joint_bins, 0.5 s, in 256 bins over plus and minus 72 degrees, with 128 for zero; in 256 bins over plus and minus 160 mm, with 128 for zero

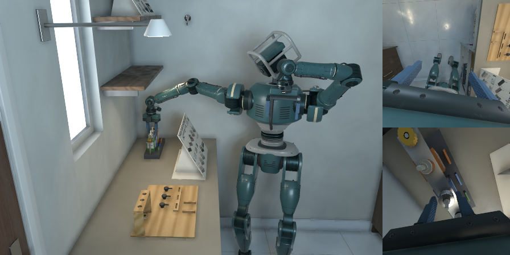R joints 75 120 -111 53 -62 69 106, -24 -783 939, -1 0 -100, 0 100 0, 45. L joints 134 22 -103 88 -50 97 -116, 411 68 1261, 0 0 -100, 0 -100 0, 110. Torso joints 446. Base. Camera 1791 144 1683, -89 -32 -34, -33 94 -1

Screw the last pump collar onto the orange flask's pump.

119 134 145 137 124 134 132 105 128 128 128 128 128 128 128 255 127 128 128 128
